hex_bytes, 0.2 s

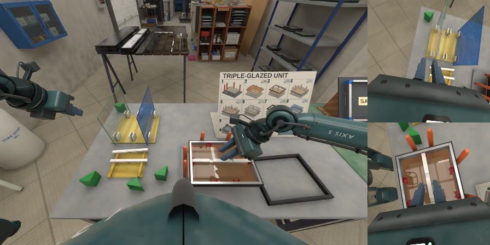R 144 416 258, -53 85 1, 0 -1 100, 22. L -368 292 341, 1 84 55, 100 -1 0, 16. Base. Head 0 45. Camera 548, 0 71 71, 100 0 0

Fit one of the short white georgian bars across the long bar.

7C184776775D7FD906CBB7C284E86386B7C36E5DB8800800800800800
